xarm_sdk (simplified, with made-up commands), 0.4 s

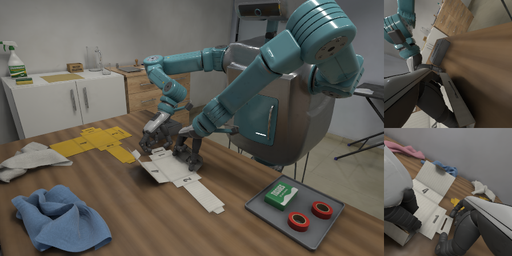R 504 -119 4, 1 24 -97, 100 -6 -1, 27, tips 16 18 107, 16 77 108, 6 44 67. L 474 -13 14, 30 -2 -95, 6 100 -1, 61, tips 13 5 124, 14 -98 125, 6 -44 72. Base. Camera 851 504 408, -57 -72 -40, -79 61 3
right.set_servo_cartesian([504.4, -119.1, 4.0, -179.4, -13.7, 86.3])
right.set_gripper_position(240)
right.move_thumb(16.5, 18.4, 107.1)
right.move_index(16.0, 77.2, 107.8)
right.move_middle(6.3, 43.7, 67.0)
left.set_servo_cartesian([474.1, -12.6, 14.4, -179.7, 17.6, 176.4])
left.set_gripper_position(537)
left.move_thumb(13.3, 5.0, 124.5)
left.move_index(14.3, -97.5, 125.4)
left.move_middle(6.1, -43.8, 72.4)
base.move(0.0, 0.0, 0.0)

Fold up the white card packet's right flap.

right.set_servo_cartesian([505.9, -112.6, 23.9, -179.4, -3.0, 86.5])
right.set_gripper_position(108)
right.move_thumb(17.0, 27.4, 104.5)
right.move_index(16.9, 68.0, 105.5)
right.move_middle(6.3, 43.7, 63.3)
left.set_servo_cartesian([475.2, -11.0, 7.4, -179.4, 17.3, 176.4])
left.set_gripper_position(510)
left.move_thumb(15.2, 2.6, 125.1)
left.move_index(15.4, -95.6, 125.9)
left.move_middle(6.1, -43.7, 72.3)
base.move(-0.1, 0.0, 0.0)
